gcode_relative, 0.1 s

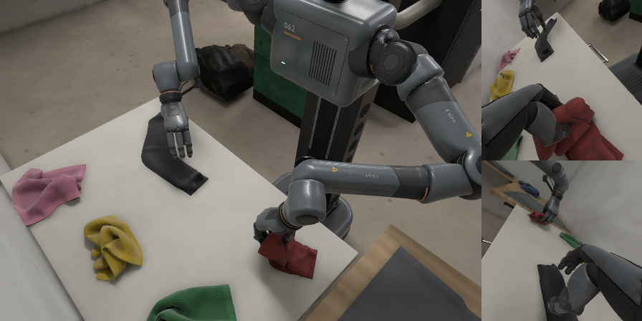R 439 -181 202, 12 21 -97, 52 82 25, 57, tips 17 10 124, 27 83 125, 6 84 125, -16 84 121. L 464 217 176, -4 25 -97, -18 95 25, 13, tips 17 -32 123, 25 -62 125, 6 -62 124, -14 -58 121. Base. Camera 840 459 953, -47 -48 -74, -71 71 0

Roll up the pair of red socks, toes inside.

T1 G91 G1 X0.0 Y0.0 Z0.0 A0.0 B0.0 C0.0 S57.0
T2 G91 G1 X-1.6 Y1.8 Z2.4 A-3.5 B-0.6 C0.7 S0.2
T2 M100 (index) -1.1 1.0 -0.4
